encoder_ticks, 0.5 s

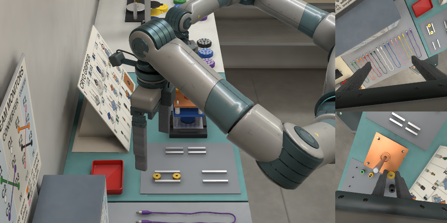R joints 102 27 -98 96 -80 86 -61, 619 -102 924, 0 0 -100, 78 63 0, 24. L joints 162 64 -134 87 -65 116 -163, 452 560 1211, 0 0 -100, 0 -100 0, 128. Torso joints 609. Base. Camera 105 1450 1979, 27 -77 -58, -94 -34 1
3203,2353,936,3137,1139,3031,1354,24,3895,2781,526,3034,1313,3364,191,128,609,0,0,2048

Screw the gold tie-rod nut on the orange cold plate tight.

3234,2349,889,3136,1164,2997,2153,12,3895,2780,526,3034,1313,3364,191,128,608,0,0,2048
